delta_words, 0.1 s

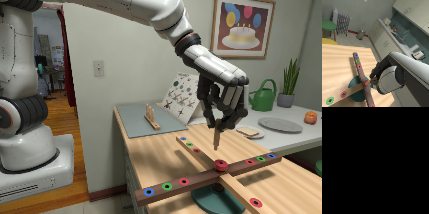R 149 157 402, 1 100 -1, 89 -2 -45, 3, tips 22 52 176, 34 76 178, 9 77 178, -14 60 80, -31 60 72. Base. Camera 367, 0 28 96, 100 -1 0

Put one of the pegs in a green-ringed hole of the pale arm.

R right 21 near 48 tipright 1 close 3t501513496i498493497m500494497r500500500l500500500
